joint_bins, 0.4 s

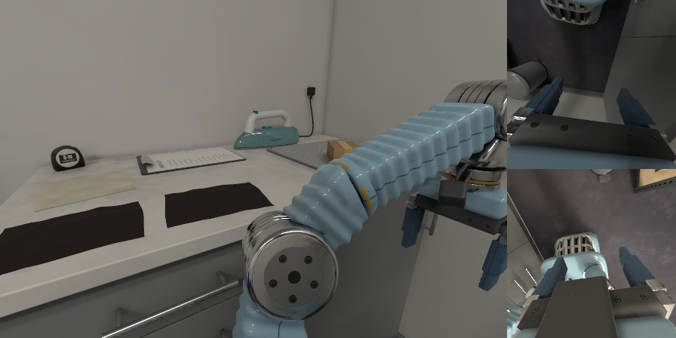R joints -25 10 -2 68 -19 109 18, 424 -203 839, 0 0 -100, 0 -100 0, 94. L joints -32 13 -9 59 -18 115 16, 425 203 867, 0 0 -100, 0 100 0, 94. Torso joints 161. Camera 17 82 1109, 46 83 -31, 87 -48 0

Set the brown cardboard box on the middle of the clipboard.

128 129 128 125 128 130 127 255 128 129 128 126 128 130 128 255 151
